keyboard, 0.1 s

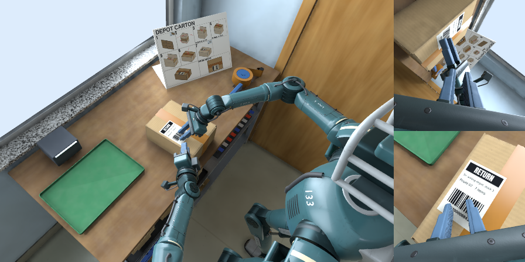R 17 917 609, -56 82 -11, -20 0 98, 24. L 29 825 489, -4 31 95, -40 -88 27, 14. Base. Camera 1038, 7 82 57, 100 -9 0

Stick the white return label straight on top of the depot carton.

-
